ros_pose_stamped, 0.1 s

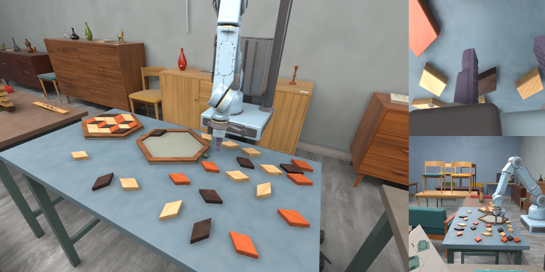R 441 113 58, 1 0 -100, -96 -29 0, 52. Base. Camera 1046 362 469, -78 -40 -49, -47 88 2
pose: {position: {x: 0.4405, y: 0.1125, z: 0.0584}, orientation: {x: -0.803, y: 0.596, z: -0.003, w: 0.001}}
gripper: {position: 0.0515}
base: {forward: 0.0000, left: 0.0000, turn_left: 0.000}

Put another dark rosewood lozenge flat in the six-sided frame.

pose: {position: {x: 0.4410, y: 0.1659, z: 0.0563}, orientation: {x: -0.793, y: 0.610, z: 0.000, w: 0.001}}
